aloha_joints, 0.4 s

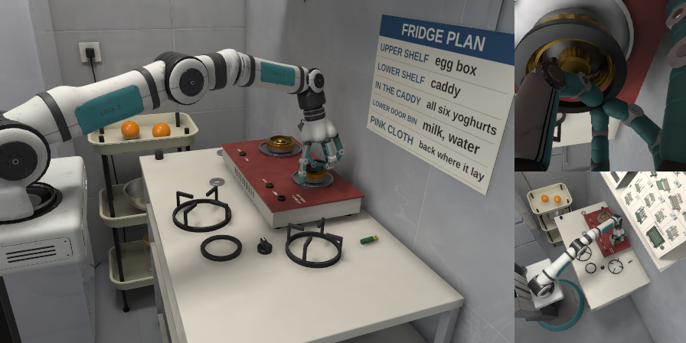R joints -21 71 34 -18 72 78, 805 204 119, 17 -24 -95, 59 -75 30, 5, tips 0 -9 131, 89 -29 145, 6 9 132, -7 9 131, -89 -29 145. Torso joints 697. Base. Camera 240 -777 626, 31 85 -42, 94 -33 2
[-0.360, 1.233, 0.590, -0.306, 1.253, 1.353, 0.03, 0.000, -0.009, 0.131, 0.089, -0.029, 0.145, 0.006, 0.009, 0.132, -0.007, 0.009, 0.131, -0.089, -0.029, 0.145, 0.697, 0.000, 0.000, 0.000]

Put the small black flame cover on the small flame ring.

[-0.354, 1.231, 0.608, -0.306, 1.229, 1.354, 0.00, 0.000, 0.002, 0.123, 0.090, -0.029, 0.145, 0.000, -0.004, 0.120, 0.001, -0.001, 0.122, -0.089, -0.029, 0.145, 0.697, 0.000, 0.000, 0.000]
